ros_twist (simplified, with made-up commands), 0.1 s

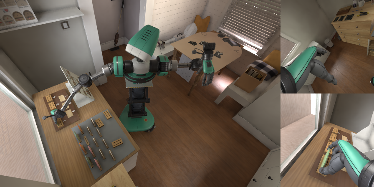R 322 -809 122, 16 -34 -93, -87 -49 3, 49, tips 15 2 124, 15 89 125, 6 44 66, -10 42 59, -21 41 53. L 343 392 592, 0 0 -100, -100 0 0, 96, tips 15 12 123, 21 -106 124, 4 -106 125, -13 -107 122, -28 -104 102. Base. Camera 961 -173 1268, -60 12 -79, 12 99 6

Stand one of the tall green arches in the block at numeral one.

right_twist: {linear: {x: -0.005, y: -0.008, z: -0.007}, angular: {x: 0.02, y: -0.03, z: 0.02}}
right_gripper: {position: 0.035}
right_thumb: {thumb_x: 0.000, thumb_y: 0.000, thumb_z: 0.000}
right_index: {index_x: 0.000, index_y: 0.000, index_z: 0.000}
right_middle: {middle_x: 0.000, middle_y: 0.000, middle_z: 0.000}
right_ring: {ring_x: 0.000, ring_y: 0.000, ring_z: 0.000}
right_little: {little_x: 0.000, little_y: 0.000, little_z: 0.000}
left_twist: {linear: {x: 0.000, y: 0.000, z: 0.000}, angular: {x: 0.00, y: 0.00, z: 0.00}}
left_gripper: {position: 0.096}
left_thumb: {thumb_x: 0.000, thumb_y: 0.000, thumb_z: 0.000}
left_index: {index_x: 0.000, index_y: 0.000, index_z: 0.000}
left_middle: {middle_x: 0.000, middle_y: 0.000, middle_z: 0.000}
left_ring: {ring_x: 0.000, ring_y: 0.000, ring_z: 0.000}
left_little: {little_x: 0.000, little_y: 0.000, little_z: 0.000}
cmd_vel: {linear: {x: 0.000, y: 0.000}, angular: {z: 0.00}}
